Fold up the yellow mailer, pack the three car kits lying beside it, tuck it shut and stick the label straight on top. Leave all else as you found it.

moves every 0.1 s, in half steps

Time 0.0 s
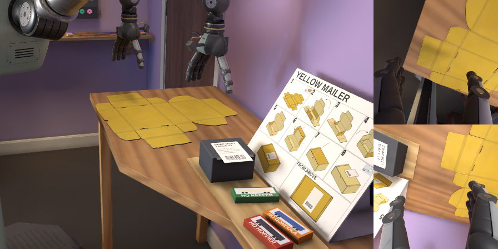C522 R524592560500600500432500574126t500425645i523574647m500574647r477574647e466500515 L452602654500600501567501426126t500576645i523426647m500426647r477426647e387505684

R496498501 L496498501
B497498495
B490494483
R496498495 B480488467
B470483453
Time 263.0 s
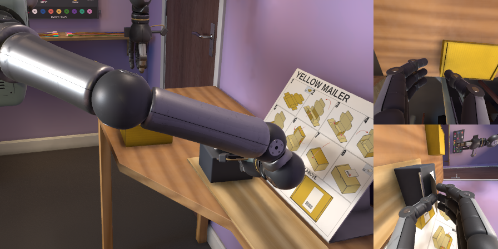C522 R539612492475526593493403525000t500494644i523510646m500508646r477508646e476559420 L466596612500600500527501404035t500527645i523475646m500474646r477474646e402502645

R496454509505500503500t500500499m500495497r500501500
R496450509511500503500m500493497r500501501
R494448510516500504500
R494448508520500505500t500501498m500493496
R496458507518500503500m500493497
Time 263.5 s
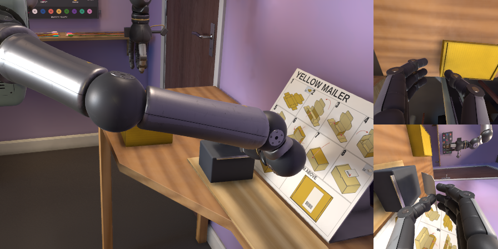C522 R539599495474513596497401512000t500492643i523510646m500506645r477510647e474559417 L466596612500600500527501404035t500527645i523475646m500474646r477474646e402502645

R495470505511500503500t500503499m500493497
R497482503507500502500
hold
hold
hold
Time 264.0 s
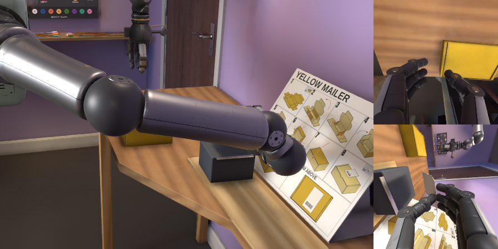C522 R539596495474509596498400508000t500492643i523510646m500506645r477510647e474560417 L466596612500600500527501404035t500527645i523475646m500474646r477474646e402502645

B497502500
B488508500
B476515500
R486492504499500498500 B465523500
B456528500
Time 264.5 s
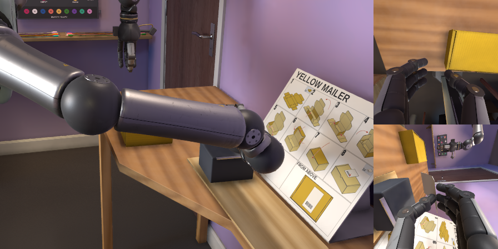C522 R525596498473509596498400508000t500492643i523510646m500506645r477510647e463560419 L453596616500600501527501404035t500527645i523475646m500474646r477474646e391502648

R492494502 B451531499
B450532499
B454530500
B461525500
B471519500
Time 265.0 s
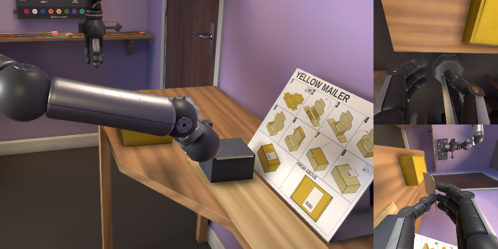C522 R496596505474509596498400509000t500492643i523510646m500506645r477510647e434560427 L424596623500600500527500404035t500527645i523475646m500474646r477474646e362502655

B483511500
hold
hold
L501498496500500500500
hold
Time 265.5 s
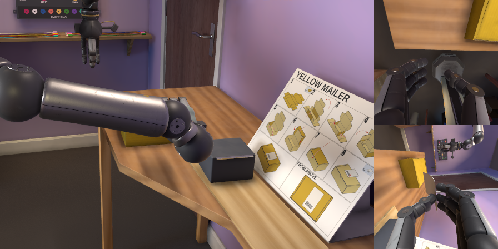C522 R495597506474509596498400508000t500492643i523510646m500506645r477510647e429560428 L422597623500600500527500404035t500527645i523475646m500474646r477474646e358502656

hold
hold
hold
hold
hold
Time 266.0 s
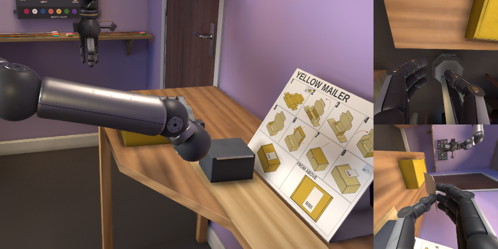C522 R494596506474509596498400509000t500492643i523510646m500506645r477510647e429560428 L421596623500600500527500404035t500527645i523475646m500474646r477474646e357502656

L498500501
R493498506500502500500 L502498499498498501500t500503500i500497500m500497500r500497500
R488500518500510500500 L519496493494488502500t500506500i500493500m500494500r500494500
R483504528500518500500 L539496483490480503500t500510500i500490500m500491500r500491500
R477506535498526501500 L556496476488472503500t500511500i500489500m500489500r500489500
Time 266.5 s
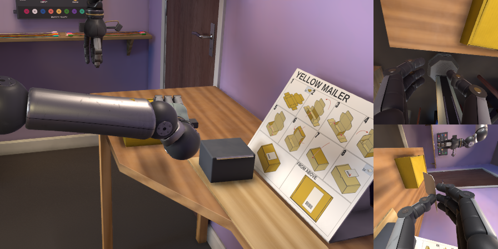C522 R492597511483509598499400509000t500492643i523510646m500506645r477510647e424565423 L428596621498600495537496407048t500533645i523468647m500468647r477468646e361503655

R476504542498530499500e434542450 L562496475487470506500t500512500i500488500m500488500r500488500
R475502546499534498500 L567494473485466506500t500513500i500488500m500488500r500488500
R469502560499542498500 L581494470483458505500t500513500i500488500m500488500r500488500
R465504568499546498500 L590494467481454505500t500513500i500488500m500488500r500488500
R463502570502546499500 L592494466479454506500t500513500i500488500m500488500r500488500
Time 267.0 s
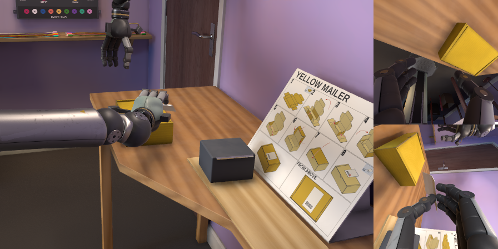C522 R485598524515510598501400510000t500492643i523510646m500506645r477509647e408572411 L447595613497598481566488426080t500549645i523452647m500452647r477452647e377508646

R466504572502546499500 L592494464479454506500t500513500i500489500m500489500r500489500
R466506572501546498500 L592494464479454506500t500513500i500489500m500489500r500489500
R462506573501548498500 L594494464479452506500t500512500i500489500m500489500r500489500
R462506573499548498500 L594494464479452506500t500510500i500491500m500491500r500491500
R464504572499546498500 L590494467479454506500t500508500
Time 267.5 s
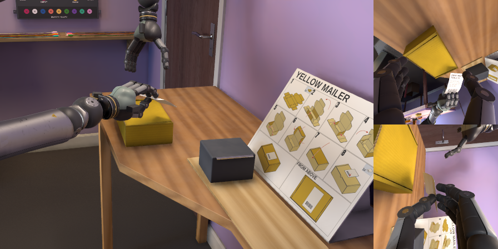C522 R477599542556509582505400507000t500492643i523510646m500506645r477509647e405584414 L474594602503592462592482465114t500566645i523434647m500434647r477434647e393519632

R464504572501546498500e504624592 L590494465479452506500t500504500
R465506570502546499500e494640622 L589496467481454505500t500501500
R470504564500542500500 L581496471483458505500
R471506560500538500500 L573494472485462504500
R472506557499538498500 L562496470486466504500
